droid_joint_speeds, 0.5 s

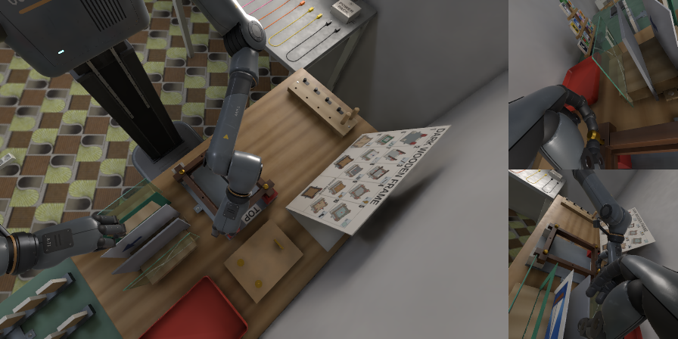R joints 3 65 -1 126 92 -75 -35, 455 -258 245, 0 1 -100, 34 94 1, 31, tips 17 23 123, 26 70 125, 6 70 124, -13 40 67. L joints 42 26 -56 83 56 -47 -12, 593 -40 82, 5 -5 -100, -44 90 -7, 3, tips 17 -31 107, 25 -58 109, 6 -45 64, -14 -43 56. Torso joints 760. Base. Camera 697 -61 805, -23 26 -94, 67 74 4

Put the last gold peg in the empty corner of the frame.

[0.01, 0.00, 0.00, 0.00, 0.00, 0.00, 0.00, 0.68, 0.000, 0.000, 0.000, 0.000, 0.000, 0.000, 0.000, 0.000, 0.000, 0.000, 0.000, 0.000, -0.01, -0.03, -0.02, -0.07, 0.01, 0.05, -0.04, 1.00, 0.000, 0.000, 0.000, 0.000, 0.000, 0.000, 0.000, 0.000, 0.000, 0.000, 0.000, 0.000, 0.000, 0.000, 0.000, 0.000]
